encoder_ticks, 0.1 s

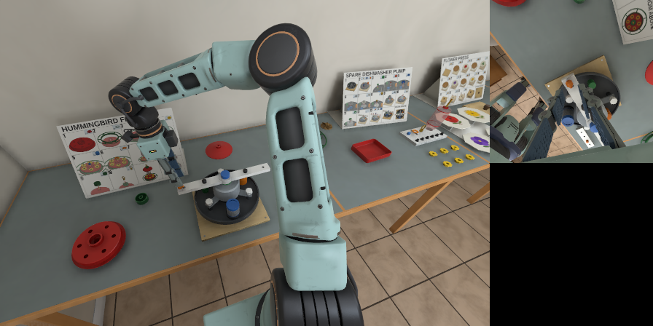R joints 18 47 65 94 132 -77 -20, 486 176 219, -4 -15 -99, 98 -20 -1, 31. Torso joints 439. Base. Camera -3 109 728, 67 -22 -71, -31 -95 0
2250,2584,2788,3120,3553,1166,1820,31,439,0,0,2048

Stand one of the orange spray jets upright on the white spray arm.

2145,2602,2739,3051,3527,1068,1827,31,439,0,0,2048
